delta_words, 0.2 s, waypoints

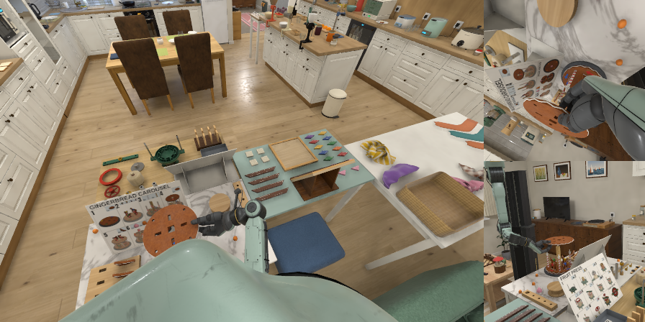R -194 757 299, -97 -18 -13, -18 98 -4, 3, tips 19 52 147, 30 74 149, 7 75 148, -14 52 67. Base. Head 54 50. Camera 1038, 0 77 64, 100 0 0

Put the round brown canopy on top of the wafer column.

R left 11 down 9 near 46 tipaway 4 ccw 1 tipleft 1 close 3t506529485i498484495m500488495r500500500 B500500501
